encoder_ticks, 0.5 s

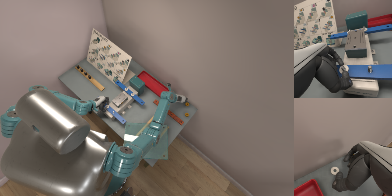R joints 40 17 -5 63 -18 -70 93, 632 -442 29, 42 4 -91, 11 -99 0, 21, tips 17 22 107, 17 72 108, 6 44 74. L joints 54 31 -86 129 10 -84 108, 376 17 75, 3 -39 -92, -99 -11 2, 9, tips 18 -29 106, 18 -63 108, 6 -44 67. Torso joints 319. Base. Camera 19 -303 1120, 44 7 -90, 30 -95 7
2507,2237,1993,2770,1838,1254,3108,21,17,22,107,17,72,108,6,44,74,2661,2406,1065,3517,2162,1092,3271,9,18,-29,106,18,-63,108,6,-44,67,319,0,0,2048

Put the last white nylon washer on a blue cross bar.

2524,2229,1987,2714,1826,1289,3126,22,17,22,107,17,72,108,6,44,74,2661,2406,1065,3516,2162,1093,3271,0,17,-33,104,19,-56,105,6,-45,64,319,0,0,2048
